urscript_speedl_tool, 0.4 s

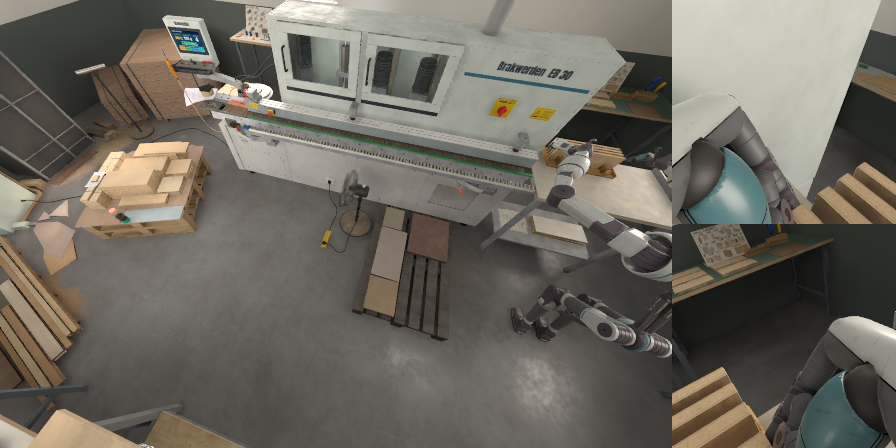R 2224 1140 1333, -30 74 60, 90 2 43, 0, tips 30 52 101, 29 45 147, 9 55 93. L 1752 1141 1473, 41 71 58, 75 10 -66, 0, tips 29 -52 101, 28 -47 149, 9 -55 93. Base. Camera 2154, 1 84 54, 100 -1 0

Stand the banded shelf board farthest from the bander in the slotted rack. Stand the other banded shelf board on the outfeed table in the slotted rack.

speedl(in_tool([0.047, 0.004, -0.096, 0.00, 0.00, 0.00]), a=5) # right
rq_move(255) # right
set_thumb([0.000, 0.000, 0.000]) # right
set_index([-0.010, 0.052, 0.033]) # right
set_middle([0.000, 0.000, 0.000]) # right
speedl(in_tool([0.053, -0.024, -0.091, 0.00, 0.00, 0.00]), a=5) # left
rq_move(255) # left
set_thumb([0.000, 0.003, 0.002]) # left
set_index([-0.002, -0.005, 0.003]) # left
set_middle([0.000, 0.000, 0.000]) # left
set_base([0.000, 0.000, -0.002])
